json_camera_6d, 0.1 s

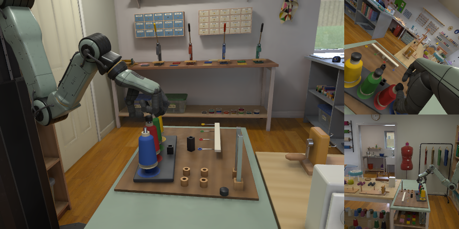R -71 13 776, 10 95 31, 99 -8 -8, 17, tips 22 31 128, 23 82 130, 8 52 88, -13 48 78. Camera 1282, -4 -95 -31
{"arm": {"position": [-0.071, 0.013, 0.776], "rotation": [0.051, -0.315, 0.948, 0.994, -0.076, -0.079], "gripper": 0.017, "thumb": [0.022, 0.031, 0.128], "index": [0.023, 0.082, 0.130], "middle": [0.008, 0.052, 0.088], "ring": [-0.013, 0.048, 0.078]}}

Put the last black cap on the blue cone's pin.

{"arm": {"position": [-0.060, -0.014, 0.755], "rotation": [0.059, -0.327, 0.943, 0.994, -0.070, -0.087], "gripper": 0.018, "thumb": [0.022, 0.031, 0.128], "index": [0.023, 0.082, 0.130], "middle": [0.008, 0.053, 0.089], "ring": [-0.013, 0.048, 0.079]}}
